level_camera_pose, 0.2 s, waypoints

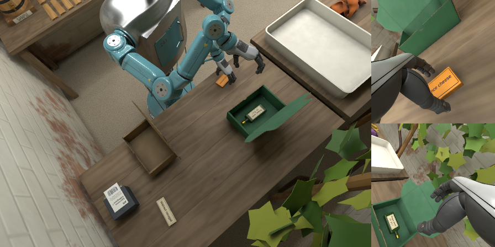R 156 741 509, 15 99 -7, 90 -17 -40, 67, tips 15 6 124, 21 88 126, 4 88 125. L 97 1119 703, -1 100 1, -76 -2 65, 78, tips 15 0 125, 21 -93 126, 4 -93 125. Base. Camera 1927, -11 93 36, 99 11 0
R539685377515599493590483460067t500500500i500500500m500500500 L524780426499600501424498565078t500500500i500500500m500500500 B500500500

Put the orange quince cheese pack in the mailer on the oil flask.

R539685377515599493590483460068m500501500 L525782426499600501424498565078
